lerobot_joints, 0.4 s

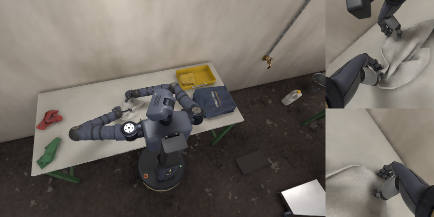R joints 75 -4 -97 76 42 -60 64, 536 183 822, 2 1 -100, 87 50 2, 44, tips 15 17 124, 21 76 126, 4 76 125, -12 77 121, -28 79 109. L joints 89 80 -122 139 24 -61 87, 391 290 835, 0 0 -100, -100 -9 0, 2, tips 15 -41 123, 21 -58 125, 4 -59 126, -13 -53 122, -28 -55 109. Torso joints 661. Base. Camera -368 184 2170, 47 -18 -87, -28 -96 5
{"right_j1.pos": 74.5, "right_j2.pos": -3.9, "right_j3.pos": -97.3, "right_j4.pos": 75.7, "right_j5.pos": 41.8, "right_j6.pos": -59.6, "right_j7.pos": 64.1, "right_grip.pos": 46, "right_thumb_x.pos": 15.1, "right_thumb_y.pos": 16.8, "right_thumb_z.pos": 124.4, "right_index_x.pos": 20.9, "right_index_y.pos": 76.3, "right_index_z.pos": 125.8, "right_middle_x.pos": 3.9, "right_middle_y.pos": 76.3, "right_middle_z.pos": 124.8, "right_ring_x.pos": -12.5, "right_ring_y.pos": 77.1, "right_ring_z.pos": 121.4, "right_little_x.pos": -27.7, "right_little_y.pos": 79.1, "right_little_z.pos": 109.3, "left_j1.pos": 88.9, "left_j2.pos": 79.7, "left_j3.pos": -122.0, "left_j4.pos": 139.0, "left_j5.pos": 23.9, "left_j6.pos": -61.1, "left_j7.pos": 87.0, "left_grip.pos": 2, "left_thumb_x.pos": 14.9, "left_thumb_y.pos": -41.0, "left_thumb_z.pos": 122.9, "left_index_x.pos": 20.8, "left_index_y.pos": -58.2, "left_index_z.pos": 125.2, "left_middle_x.pos": 4.0, "left_middle_y.pos": -58.6, "left_middle_z.pos": 125.6, "left_ring_x.pos": -12.9, "left_ring_y.pos": -53.1, "left_ring_z.pos": 122.0, "left_little_x.pos": -27.5, "left_little_y.pos": -55.0, "left_little_z.pos": 109.2, "t1.pos": 661.0, "forward.pos": 0.0, "left.pos": 0.0, "turn_left.pos": 0.0}

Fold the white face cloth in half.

{"right_j1.pos": 74.3, "right_j2.pos": -4.1, "right_j3.pos": -97.3, "right_j4.pos": 75.1, "right_j5.pos": 42.0, "right_j6.pos": -59.2, "right_j7.pos": 63.7, "right_grip.pos": 47, "right_thumb_x.pos": 14.8, "right_thumb_y.pos": 17.3, "right_thumb_z.pos": 124.4, "right_index_x.pos": 20.9, "right_index_y.pos": 75.6, "right_index_z.pos": 125.2, "right_middle_x.pos": 3.8, "right_middle_y.pos": 76.3, "right_middle_z.pos": 124.8, "right_ring_x.pos": -12.5, "right_ring_y.pos": 77.3, "right_ring_z.pos": 121.3, "right_little_x.pos": -27.7, "right_little_y.pos": 79.0, "right_little_z.pos": 109.3, "left_j1.pos": 88.9, "left_j2.pos": 79.7, "left_j3.pos": -122.0, "left_j4.pos": 139.0, "left_j5.pos": 23.9, "left_j6.pos": -61.1, "left_j7.pos": 87.0, "left_grip.pos": 1, "left_thumb_x.pos": 16.8, "left_thumb_y.pos": -53.5, "left_thumb_z.pos": 118.3, "left_index_x.pos": 20.6, "left_index_y.pos": -49.4, "left_index_z.pos": 122.2, "left_middle_x.pos": 4.3, "left_middle_y.pos": -53.7, "left_middle_z.pos": 123.6, "left_ring_x.pos": -12.9, "left_ring_y.pos": -53.0, "left_ring_z.pos": 121.9, "left_little_x.pos": -27.5, "left_little_y.pos": -54.9, "left_little_z.pos": 109.2, "t1.pos": 661.0, "forward.pos": 0.1, "left.pos": 0.0, "turn_left.pos": 0.0}
